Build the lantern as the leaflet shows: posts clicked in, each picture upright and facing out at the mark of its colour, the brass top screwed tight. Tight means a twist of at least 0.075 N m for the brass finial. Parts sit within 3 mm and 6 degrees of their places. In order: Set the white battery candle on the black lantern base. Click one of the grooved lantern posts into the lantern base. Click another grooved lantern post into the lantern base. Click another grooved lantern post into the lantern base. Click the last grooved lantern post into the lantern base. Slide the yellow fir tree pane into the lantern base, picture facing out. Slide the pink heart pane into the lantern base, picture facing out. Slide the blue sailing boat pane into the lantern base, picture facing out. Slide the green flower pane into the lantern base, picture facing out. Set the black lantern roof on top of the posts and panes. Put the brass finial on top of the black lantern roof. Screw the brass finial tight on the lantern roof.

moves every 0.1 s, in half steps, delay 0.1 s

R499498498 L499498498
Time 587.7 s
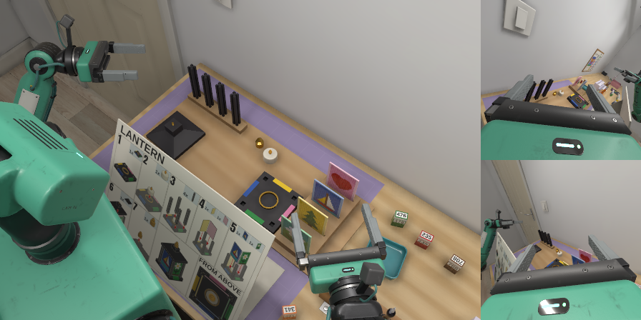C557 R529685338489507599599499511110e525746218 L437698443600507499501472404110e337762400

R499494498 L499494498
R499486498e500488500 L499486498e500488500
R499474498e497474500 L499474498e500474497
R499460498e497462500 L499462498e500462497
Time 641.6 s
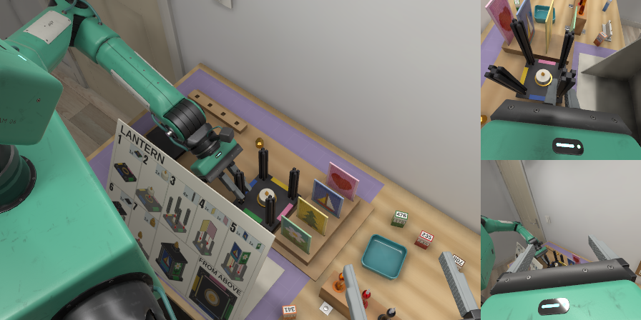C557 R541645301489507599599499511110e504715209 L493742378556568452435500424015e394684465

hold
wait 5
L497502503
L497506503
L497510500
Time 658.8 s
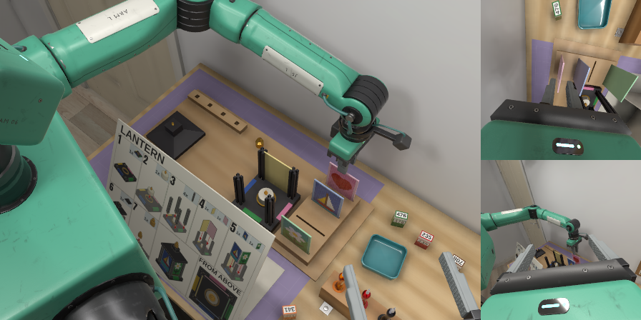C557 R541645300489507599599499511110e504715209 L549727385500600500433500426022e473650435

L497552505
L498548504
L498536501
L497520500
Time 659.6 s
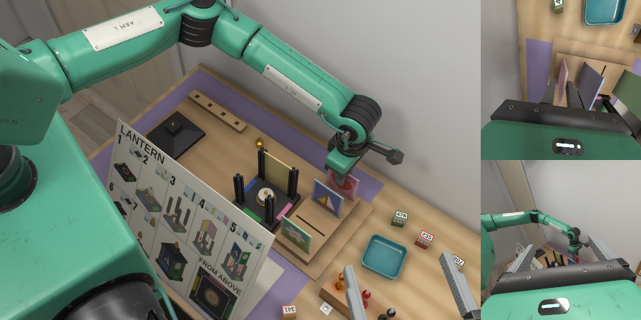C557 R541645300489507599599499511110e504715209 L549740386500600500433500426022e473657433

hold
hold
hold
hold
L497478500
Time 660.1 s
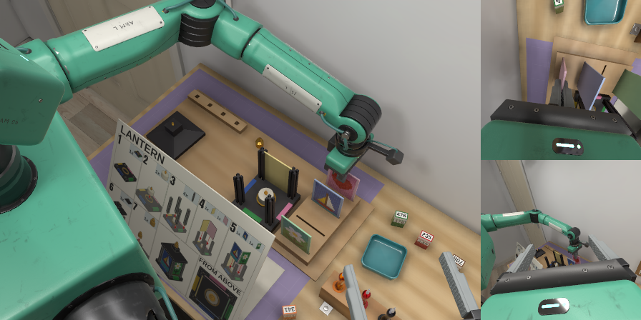C557 R541645301489507599599499511110e504715209 L549740386500600500433500426002e473657433

L497458500
L495440504500490500500
L492430506500478500500
L486424509500462500500
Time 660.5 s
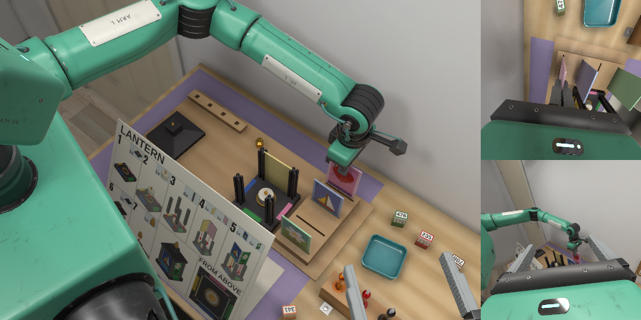C557 R541645300489507599599499511110e504715209 L548731386500600500437500423002e472653435

L481422511500446500500
Re503498500 L475416513500436500500e481448524
L466410510500432500500e478444524
L454414504500428500500e472446526
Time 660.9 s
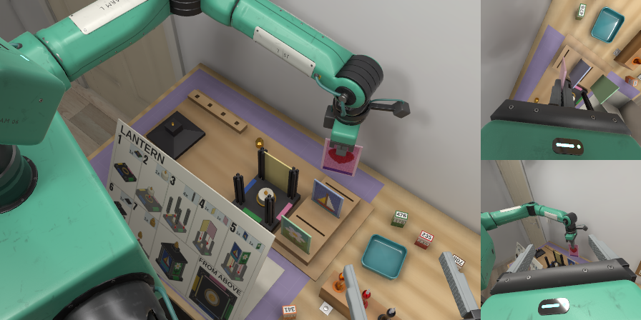C557 R541645301489507599599499511110e504715209 L545714388501600500473500404002e469643439

L442422496500426500500e469450526
L429438484498428501500e468456524
L420454473498428501500e470464523
L417480465500428500500
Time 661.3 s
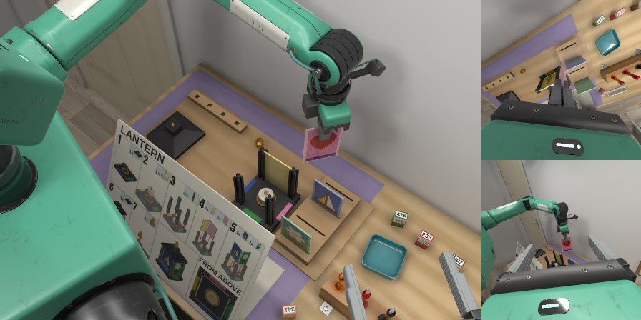C557 R541645301489507599599499511110e504715209 L532699386501600500526500404002e462632445

L420500460500432500500
L434518461498442501500
L450524468498452501500
L466526478500466503500
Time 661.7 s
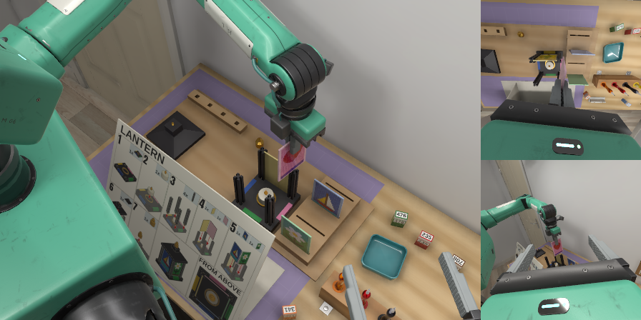C557 R541645300489507599599499511110e503715209 L517699378501600501567500426002e457628449

L478524487500480500500
L488516495500492500500
L494504499500498500500
hold
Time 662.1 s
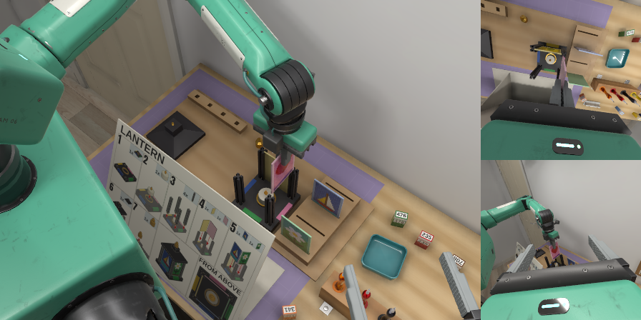C557 R541645301489507599599499511110e503715209 L513704376500600501576501435002e458630448

L497498500
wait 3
L497502500
L496508498497502500500
L496510498
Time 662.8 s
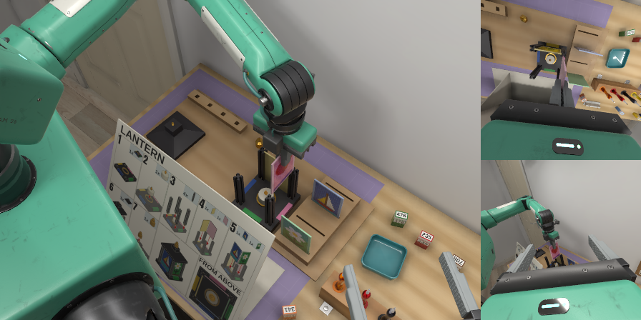C557 R541645301489507599599499511110e503715209 L513704376500600501576500435002e458630448

L496510501
L497512500
L497512500
hold
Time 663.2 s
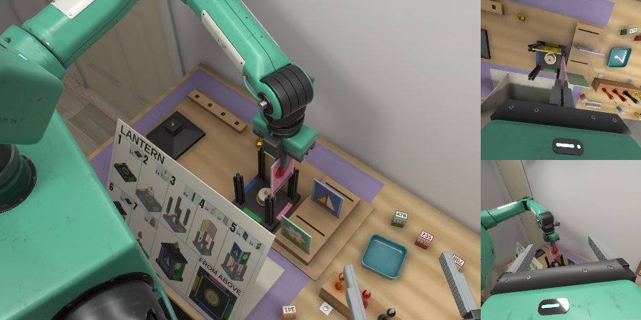C557 R541645301489507599599499511110e503715209 L513707376500600500576500435002e458632449

hold
hold
L497518500
L497540500
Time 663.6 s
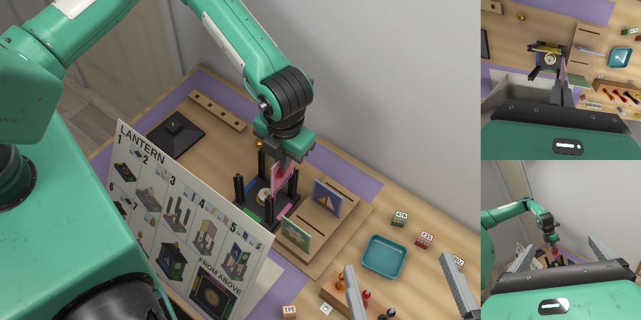C557 R541645301489507599599499511110e503715209 L513708376500600500576500435002e458633449

L497558500
L497564500e509532495
L496568501
L497568500
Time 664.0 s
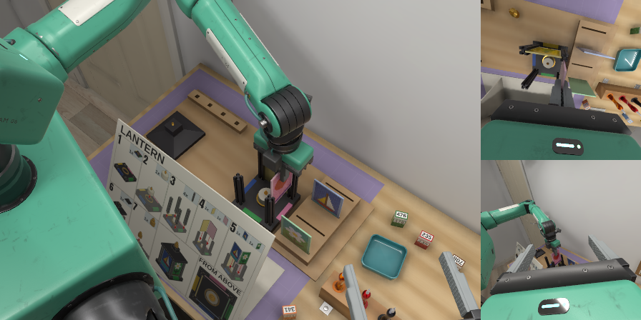C557 R541645301489507599599499511110e503715209 L513721376500600500576500435002e460639448

L497560500
L497550503
L497536503
L496526501
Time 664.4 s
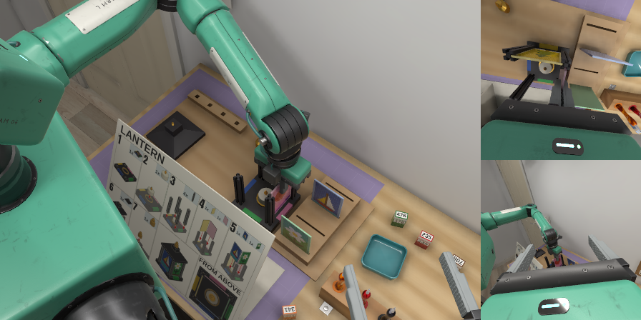C557 R541645300489507599599499511110e504715209 L513734376500600500576500435002e461647447

L496514501
hold
hold
hold
L497502500500500500516
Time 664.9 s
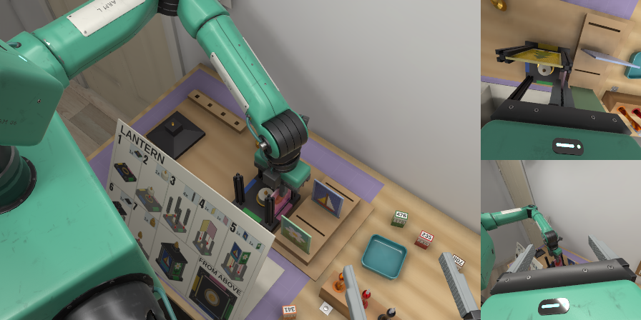C557 R541645300489507599599499511110e504715209 L513736376500600500576500435002e461649447

hold
hold
hold
L496492501
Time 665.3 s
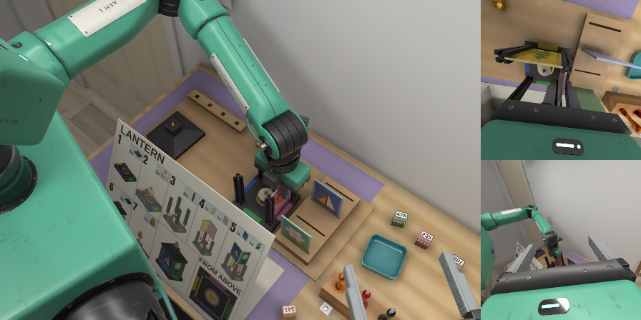C557 R541645301489507599599499511110e504715209 L513737376500600500576500435018e462649446

L497476503
L498458501
L502438499500506500500
L504426499500514500500e498452501
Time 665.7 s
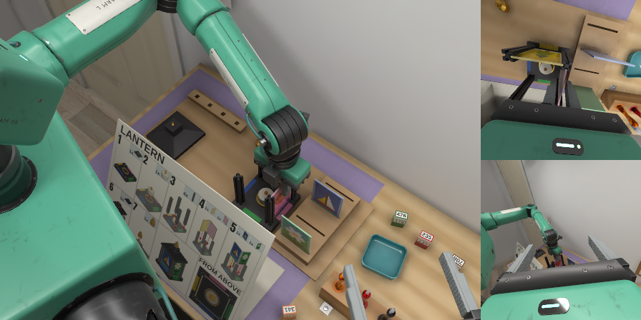C557 R541645301489507599599499511110e504715209 L513732376500600500576500435018e461647447

L513444500500532500500
L524468498500550500500
L534486497500564500500
L540492498500572500503
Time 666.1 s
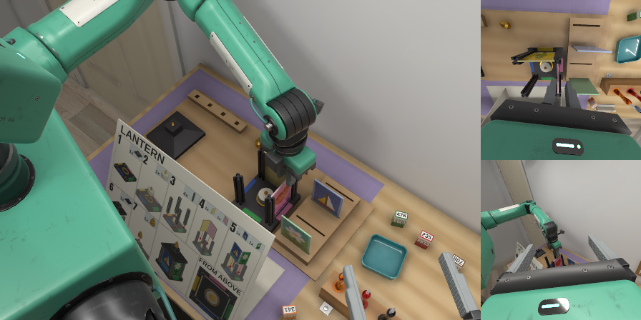C557 R541645300489507599599499511110e503714210 L516721375500600500559500419018e462640446

L540498498500574500500
L540502498500574497500
L540506498500572497500
L540510501500574500500
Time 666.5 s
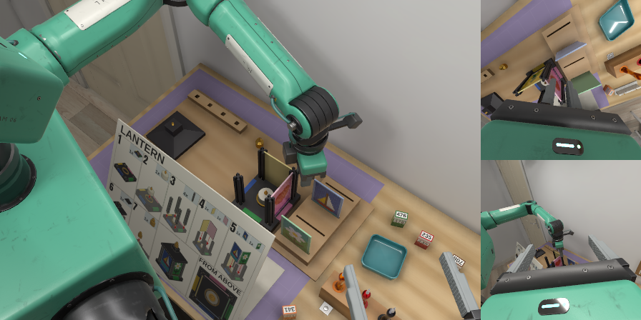C557 R541645300489507599599499511110e503714209 L525720375500600500509500400021e466641442

L538512502500572500500
L535512502499570498500
L528512500500560497500
L523510499500548497500
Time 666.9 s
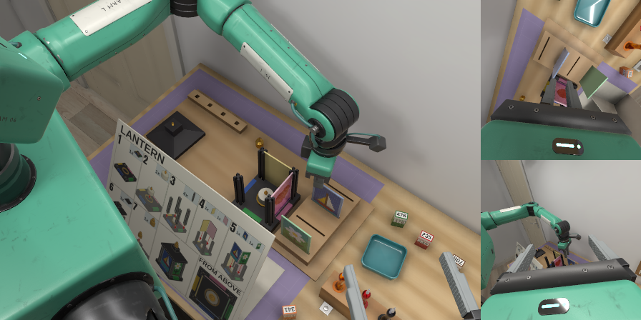C557 R541645300489507599599499511110e503714209 L534723375500600499457499410021e470644438

L514508498500536500500
L510504499500524500500
L503502500
hold
